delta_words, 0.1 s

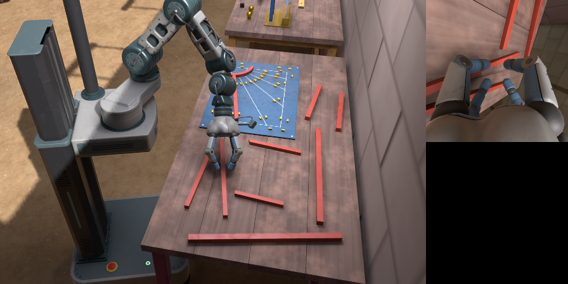R 34 920 928, 1 72 -69, -70 -49 -52, 45, tips 0 -32 158, 32 0 157, 0 32 157, -32 0 157. Base. Camera 980, 0 66 75, 100 0 0

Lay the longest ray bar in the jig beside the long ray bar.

R down 16 tipaway 0 open 1t500500500i500500500m500500500r500500500 B500500500
